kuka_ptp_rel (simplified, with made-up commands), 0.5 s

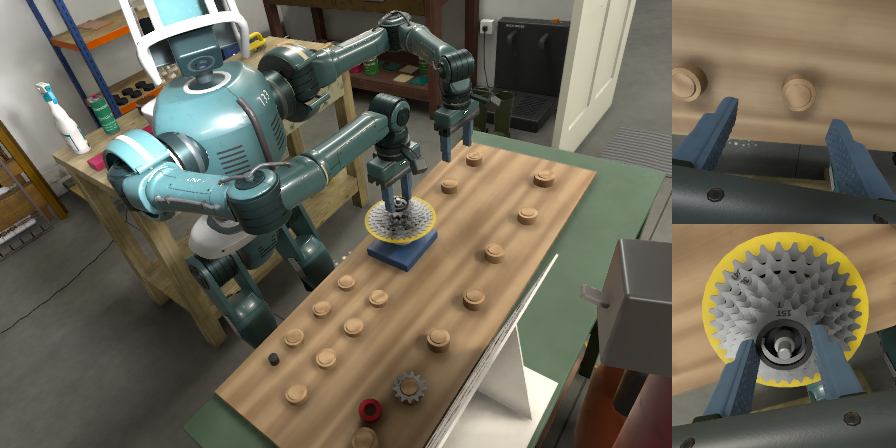R joints 96 -5 -89 80 -84 91 -86, 398 120 150, 0 1 -100, -14 -99 -1, 42. L joints 101 77 -98 112 -88 91 -153, 399 373 129, 1 0 -100, -14 -99 -1, 71. Torso joints 442. Base. Camera 868 -501 774, -56 51 -65, 76 62 -17

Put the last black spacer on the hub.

R: PTP_REL {A1 -0.72, A2 -0.01, A3 -0.66, A4 0.09, A5 -0.56, A6 -0.67, A7 0.03}
R: GRIP(57.2)
